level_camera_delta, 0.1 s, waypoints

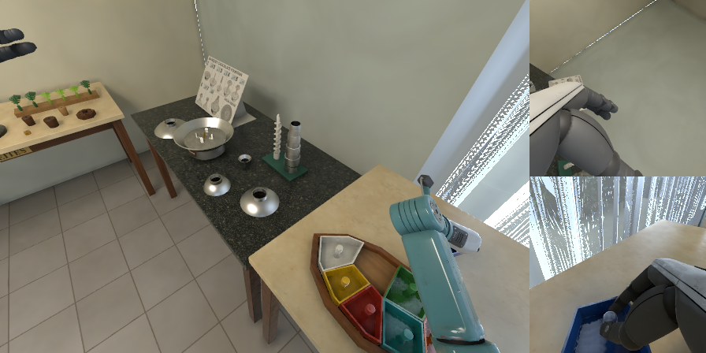R 438 495 314, 34 79 51, 83 1 -56, 5, tips 15 32 124, 16 59 125, 7 44 63. L -327 80 314, 92 -17 36, 35 -9 -93, 96, tips 15 12 123, 21 -106 124, 4 -106 125. Base. Camera 609, 0 69 73, 100 0 0

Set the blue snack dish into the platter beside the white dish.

R492496498500481500495t502514496i502487496m500500500 L500500499500500500500 B500500500
